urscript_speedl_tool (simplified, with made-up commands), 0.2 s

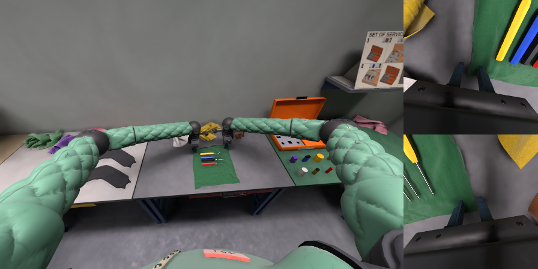R 174 768 667, 0 100 0, -8 0 100, 31. L -49 768 630, 0 100 0, 8 0 -100, 32. Base. Head -5 44. Camera 1581, 0 70 71, 100 0 0

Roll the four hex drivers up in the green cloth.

right: speedl(in_tool([-0.001, -0.004, 0.002, 0.02, 0.01, -0.01]), a=5)
right: rq_move(206)
left: speedl(in_tool([0.000, 0.000, 0.000, -0.02, 0.00, 0.00]), a=5)
left: rq_move(207)
set_base([0.000, 0.000, 0.00])
set_head([0.00, 0.00])
